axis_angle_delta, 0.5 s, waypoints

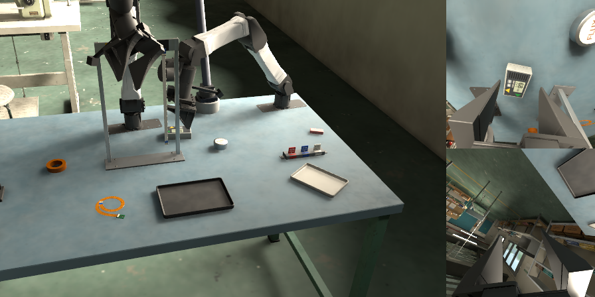R 493 -374 366, 79 10 -60, -52 62 -59, 75. L 185 -133 62, -3 -23 -97, 98 -20 1, 75. Camera 1526 -534 814, -79 32 -52, 35 94 4

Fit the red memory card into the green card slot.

right position: 0.0 0.0 0.0
left position: -0.3 0.0 -2.4; rotation: -0.20 0.40 -0.89 1.3
